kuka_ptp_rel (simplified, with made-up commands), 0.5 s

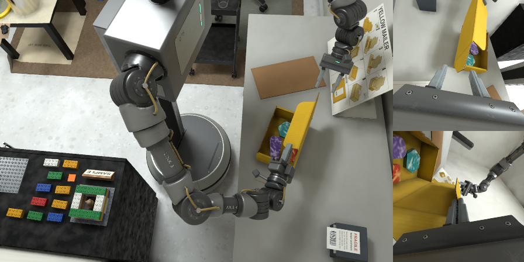R joints 43 36 -72 69 -22 53 -89, 539 -116 1008, 6 100 0, -57 4 82, 2. L joints 80 33 -104 69 -42 34 41, 606 176 1018, -5 -68 -73, -100 6 1, 52. Torso joints 905. Base. Camera 441 -594 2101, -21 36 -91, 93 36 -7

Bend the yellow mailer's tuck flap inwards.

R: PTP_REL {A1 -1.26, A2 -1.12, A3 10.97, A4 0.27, A5 -13.72, A6 -3.06, A7 35.73}
R: GRIP(15.0)
